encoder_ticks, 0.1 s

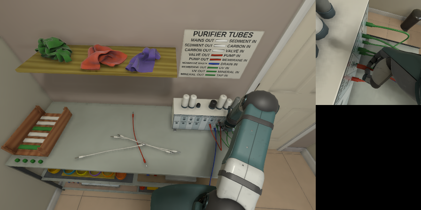R joints 27 63 90 10 89, 604 -244 926, 47 43 -77, -21 -79 -57, 0, tips 17 36 106, 19 52 106, 7 44 67. Torso joints 844. Base. Head 2 48. Camera 18 176 1794, 67 2 -74, 4 -100 0
2361,2769,3068,2166,3063,0,17,36,106,19,52,106,7,44,67,844,0,0,2048,2071,2595

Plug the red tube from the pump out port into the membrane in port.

2356,2776,3048,2179,3066,0,21,58,91,24,33,93,7,44,65,844,0,0,2048,2071,2595
